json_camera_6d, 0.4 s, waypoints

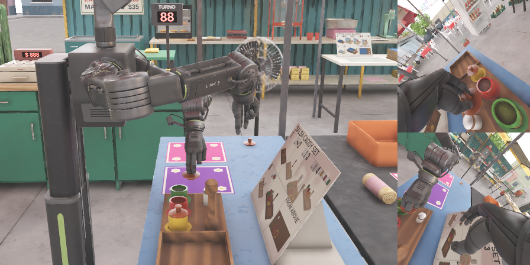R 115 -15 1191, 0 95 30, 31 -29 91, 44, tips 13 11 104, 20 67 105, 5 68 105, -8 34 56, -17 33 50. L -24 113 1335, 0 95 31, -6 -31 95, 9, tips 13 -28 104, 20 -49 106, 5 -50 105, -9 -35 49, -18 -34 45. Base. Camera 670, 0 -95 -31
{"right": {"position": [0.115, -0.015, 1.191], "rotation": [-0.952, -0.094, 0.291, 0.306, -0.290, 0.907], "gripper": 0.044, "thumb": [0.013, 0.011, 0.104], "index": [0.020, 0.067, 0.105], "middle": [0.005, 0.068, 0.105], "ring": [-0.008, 0.034, 0.056], "little": [-0.017, 0.033, 0.050]}, "left": {"position": [-0.024, 0.113, 1.335], "rotation": [-0.998, 0.016, -0.054, -0.056, -0.312, 0.948], "gripper": 0.009, "thumb": [0.013, -0.028, 0.104], "index": [0.020, -0.049, 0.106], "middle": [0.005, -0.050, 0.105], "ring": [-0.009, -0.035, 0.049], "little": [-0.018, -0.034, 0.045]}, "base": [0.000, 0.000, 0.000]}

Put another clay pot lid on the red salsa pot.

{"right": {"position": [0.115, -0.014, 1.191], "rotation": [-0.952, -0.093, 0.291, 0.306, -0.290, 0.907], "gripper": 0.044, "thumb": [0.012, 0.010, 0.104], "index": [0.020, 0.067, 0.105], "middle": [0.005, 0.068, 0.105], "ring": [-0.008, 0.034, 0.055], "little": [-0.017, 0.033, 0.050]}, "left": {"position": [-0.061, 0.153, 1.295], "rotation": [-1.000, 0.011, -0.028, -0.030, -0.303, 0.953], "gripper": 0.000, "thumb": [0.014, -0.037, 0.102], "index": [0.019, -0.042, 0.104], "middle": [0.005, -0.048, 0.104], "ring": [-0.009, -0.035, 0.049], "little": [-0.018, -0.034, 0.045]}, "base": [0.000, 0.000, 0.000]}
